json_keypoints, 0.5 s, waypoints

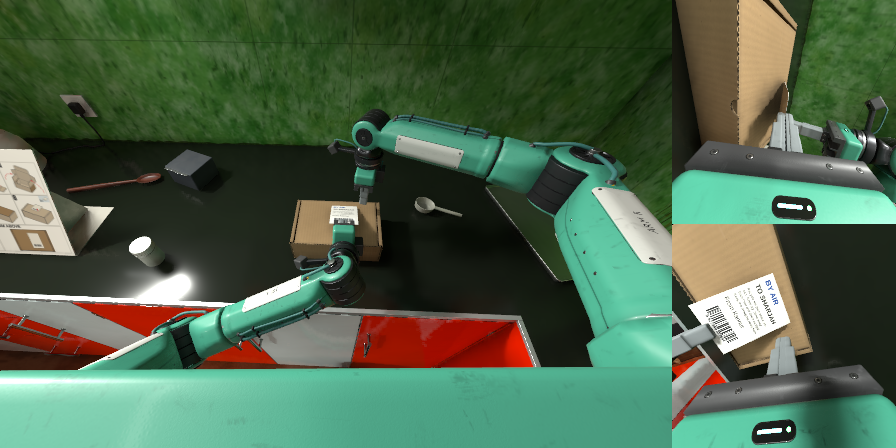R 628 -82 127, -8 1 -100, 97 -22 -8, 0. L 537 -22 128, 93 -4 -37, 37 -3 93, 0. Base. Head 0 52. Camera 131 -1 653, 61 0 -79, -1 -100 0
{"right": {"points": [637.9, -82.8, 246.4, 618.8, -79.6, 127.6, 638.2, -84.1, 126.0]}, "left": {"points": [425.9, -18.0, 172.8, 541.0, -22.6, 137.8, 533.6, -22.0, 119.2]}, "base": [0.0, 0.0, 0.000], "head": [-0.005, 0.905]}

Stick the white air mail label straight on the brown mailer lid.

{"right": {"points": [640.5, -35.3, 234.3, 621.4, -32.1, 115.4, 641.2, -36.6, 113.8]}, "left": {"points": [416.4, -16.6, 148.9, 531.4, -22.2, 113.7, 524.0, -21.6, 95.2]}, "base": [-0.1, 0.0, 0.000]}
